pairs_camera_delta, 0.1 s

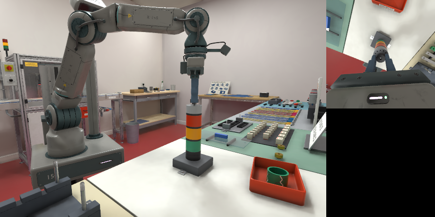R 99 -32 557, 0 99 16, -16 16 -97, 26. Camera 286, -1 -99 -16

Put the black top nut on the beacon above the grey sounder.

position x=+1 y=+2 z=+0 rotation rx=+0.2 ry=+28.6 rz=+5.0 grip=-26
